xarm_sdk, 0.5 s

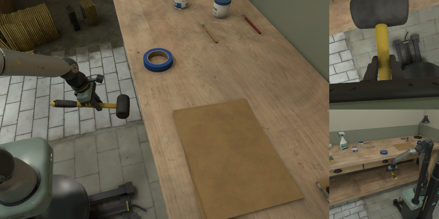R 393 219 708, 28 -6 -96, -18 -98 1, 23. Base. Camera 511 -482 1494, 14 60 -78, 97 -25 -2
arm.set_servo_cartesian([392.5, 219.3, 707.7, 179.7, -16.6, -10.4])
arm.set_gripper_position(175)
base.move(0.0, 0.0, 0.0)

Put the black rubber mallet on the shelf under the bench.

arm.set_servo_cartesian([392.2, 219.2, 664.0, 179.7, -17.1, -10.5])
arm.set_gripper_position(93)
base.move(0.2, 0.0, 0.0)
